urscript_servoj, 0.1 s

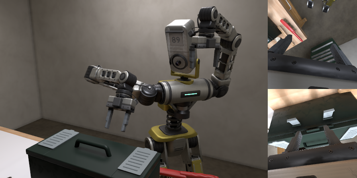R joints 56 124 -35 138 -90 81 -109, 279 -453 235, 39 -38 -84, 70 71 0, 64. L joints 161 -3 -109 61 -18 109 -116, 275 -51 468, 0 0 -100, 0 100 0, 110. Torso joints 414. Camera 1094 -651 614, -92 31 -25, 32 95 0
servoj([0.9830, 2.1587, -0.6141, 2.4150, -1.5657, 1.4113, -1.9062]) # right
rq_move(107) # right
servoj([2.8089, -0.0587, -1.9036, 1.0579, -0.3119, 1.9003, -2.0220]) # left
rq_move(0) # left
set_torso([0.414])

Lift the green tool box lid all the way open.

servoj([0.9800, 2.1579, -0.6204, 2.4134, -1.5778, 1.4059, -1.9066]) # right
